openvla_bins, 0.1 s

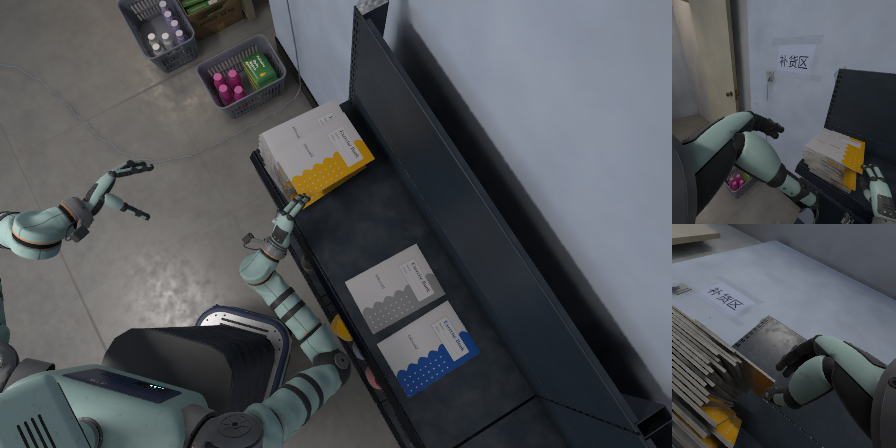R -80 -52 1129, 57 -68 46, 19 -43 -88, 26, tips 13 20 105, 18 58 105, 3 59 105. L -379 -64 931, 78 8 62, -2 99 -10, 81, tips 13 10 103, 18 -89 104, 3 -89 105. Camera 1182, 0 -20 -98

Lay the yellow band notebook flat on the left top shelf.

125 121 131 128 130 137 73 128 130 128 128 126 128 128 127 127 128 128 128 128 128 128 255 128 128 128 128 128 128 128 128 128
